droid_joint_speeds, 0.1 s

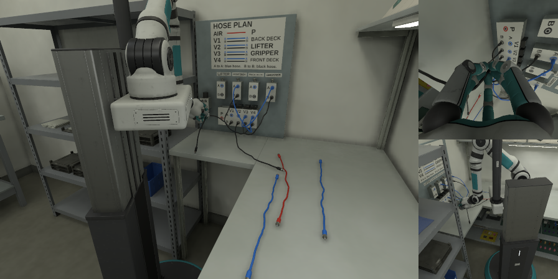R joints -85 41 137 -148 53 -125, 207 476 190, 48 65 -59, 86 -24 45, 10, tips 0 -12 147, 12 -4 147, 8 11 147, -8 11 147, -12 -4 147. Torso joints 895. Base. Camera 224 -713 530, 1 93 -37, 100 -2 -2

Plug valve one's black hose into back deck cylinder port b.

[0.06, -0.13, -0.02, 0.17, -0.32, 0.48, 1.00, 0.000, 0.000, 0.000, 0.000, 0.000, 0.000, 0.000, 0.000, 0.000, 0.000, 0.000, 0.000, 0.000, 0.000, 0.000, 0.000, 0.000, 0.000, 0.00]
